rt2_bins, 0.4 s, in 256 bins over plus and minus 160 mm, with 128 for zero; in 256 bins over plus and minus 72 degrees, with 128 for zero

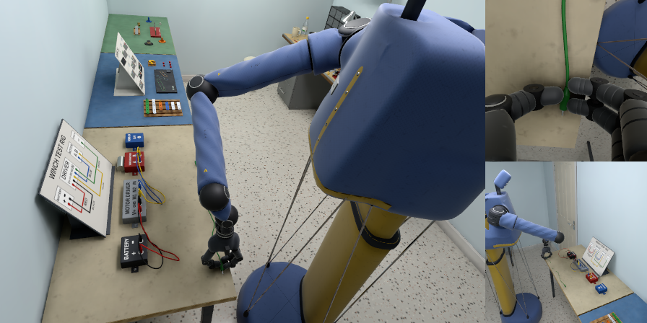R 406 203 3, -3 7 -100, -92 -38 1, 4, tips 0 -15 159, 15 11 160, -15 12 160. Base. Camera 407 807 1017, -1 -77 -64, -99 -9 13

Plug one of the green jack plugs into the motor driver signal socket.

0 127 128 126 128 128 128 255 128 129 127 128 127 127 128 128 127 128 128 128
